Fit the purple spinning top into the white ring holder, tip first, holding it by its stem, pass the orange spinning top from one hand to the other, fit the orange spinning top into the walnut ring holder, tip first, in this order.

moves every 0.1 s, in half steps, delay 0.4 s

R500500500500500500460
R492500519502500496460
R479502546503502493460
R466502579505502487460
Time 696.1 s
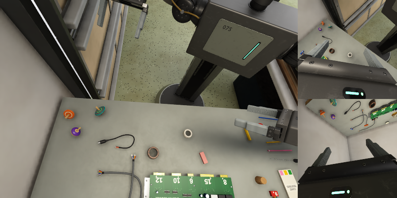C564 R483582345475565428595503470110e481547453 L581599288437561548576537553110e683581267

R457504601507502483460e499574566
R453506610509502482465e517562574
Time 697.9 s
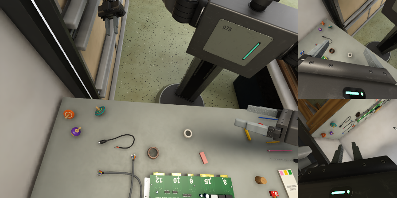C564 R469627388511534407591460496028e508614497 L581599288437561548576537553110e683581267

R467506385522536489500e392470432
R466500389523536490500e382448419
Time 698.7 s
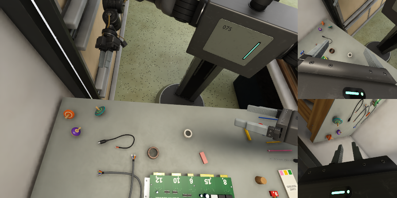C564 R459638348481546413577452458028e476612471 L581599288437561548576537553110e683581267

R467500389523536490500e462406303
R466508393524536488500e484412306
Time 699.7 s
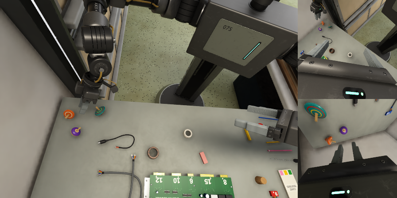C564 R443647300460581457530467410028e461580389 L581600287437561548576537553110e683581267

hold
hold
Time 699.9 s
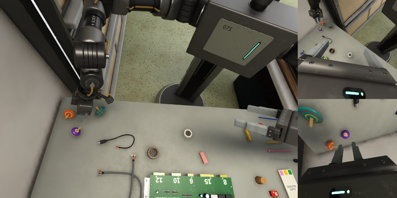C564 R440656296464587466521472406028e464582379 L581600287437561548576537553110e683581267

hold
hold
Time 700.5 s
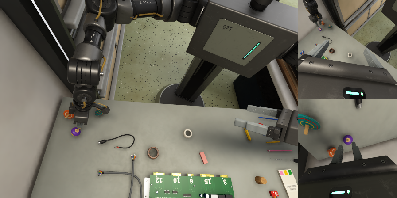C564 R439661294467590472515476404028e466585372 L581599288437561548576537553110e683581267

R486538488500500500500
R489534491
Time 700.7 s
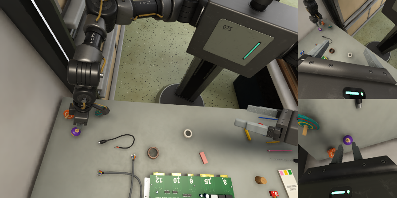C564 R438664293468590472515476404028e466586372 L581599288437561548576537553110e683581267

R493520495
hold
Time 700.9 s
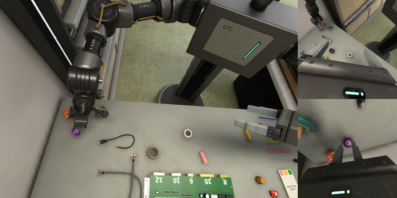C564 R436670292468591473515477404028e467590368 L581600287437561548576537553110e683581267

hold
R500500500500500500472
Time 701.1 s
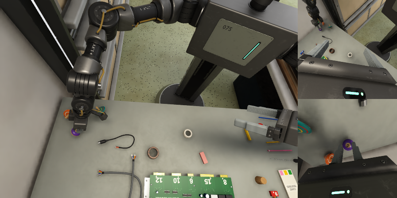C564 R435673291468591473515477404028e468593367 L581600287437561548576537553110e683581267

hold
hold
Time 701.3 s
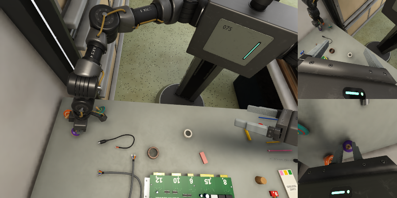C564 R435675290468591473515477404028e468593367 L581600287437561548576537553110e683581267

hold
hold
hold
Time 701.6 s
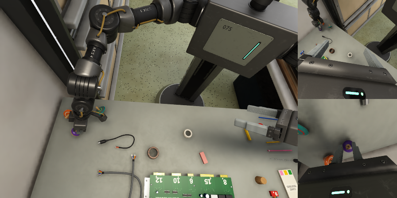C564 R435674290468591473515477404027e468593367 L581599288437561548576537553110e683581267

hold
hold
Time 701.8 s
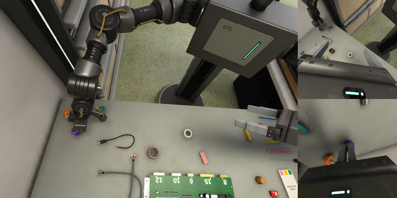C564 R435675290468591473515477404006e468593366 L581600288437561548576537553110e683581267

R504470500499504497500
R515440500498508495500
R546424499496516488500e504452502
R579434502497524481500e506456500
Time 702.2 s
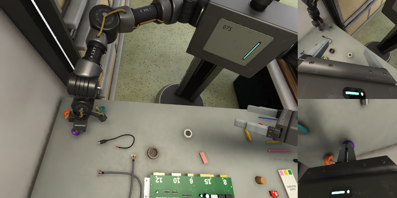C564 R435675290468591473515477404006e468593366 L581600288437561548576537553110e683581267

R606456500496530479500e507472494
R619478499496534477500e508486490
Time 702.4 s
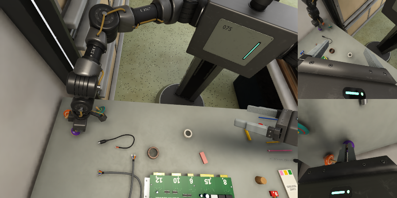C564 R436669290469591473512476404006e468591367 L581600287437561548576537553110e683581267

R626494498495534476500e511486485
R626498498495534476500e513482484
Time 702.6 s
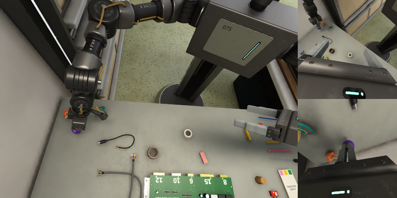C564 R443663290472592474504474404007e468586368 L581600288437561548576537553110e683581267

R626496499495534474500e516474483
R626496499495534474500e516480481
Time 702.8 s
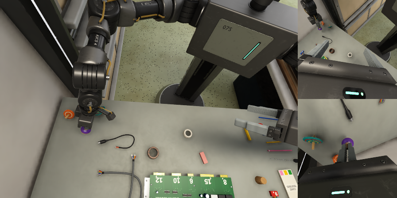C564 R451660290475593475494472404006e469585368 L581599288437561548576537553110e683581267

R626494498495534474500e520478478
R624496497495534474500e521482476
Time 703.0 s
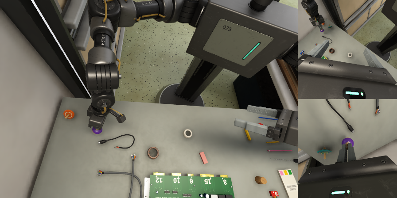C564 R466659290480595475478471407006e470583366 L581599287437561548576537553110e683581267

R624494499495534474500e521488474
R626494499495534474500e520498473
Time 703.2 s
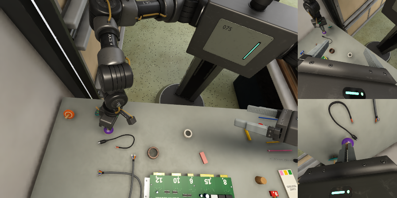C564 R478659290485596476465472411006e472580364 L581600288437561548576537553110e683581267

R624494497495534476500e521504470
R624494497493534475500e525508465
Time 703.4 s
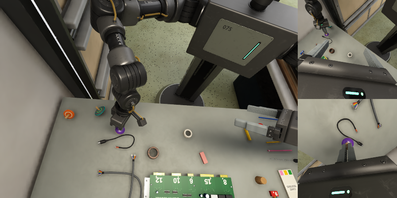C564 R490658290490596475453474416006e474578361 L581600288437561548576537553110e683581267

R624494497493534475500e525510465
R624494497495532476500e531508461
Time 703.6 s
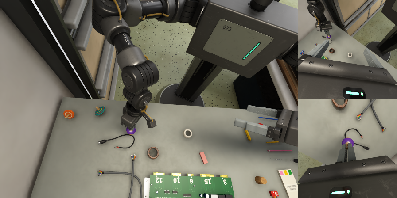C564 R502658290495597475441477423006e476578359 L581600287437561548576537553110e683581267

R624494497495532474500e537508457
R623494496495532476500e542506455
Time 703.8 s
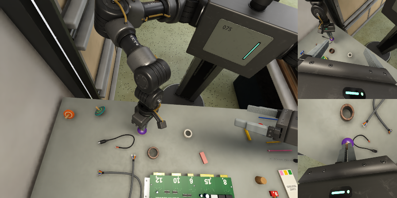C564 R515657290500596473431480431006e478578355 L581599288437561548576537553110e683581267

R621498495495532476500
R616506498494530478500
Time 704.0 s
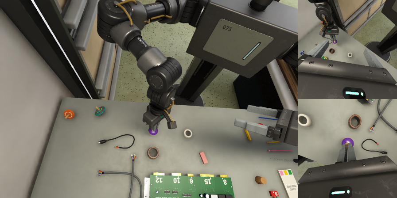C564 R527656289504595470422485440006e481579351 L581600288437561548576537553110e683581267

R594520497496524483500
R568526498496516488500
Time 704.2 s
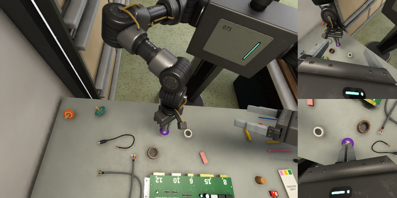C564 R539656289509594468415490449006e486580347 L581599287437561548576537553110e683581267

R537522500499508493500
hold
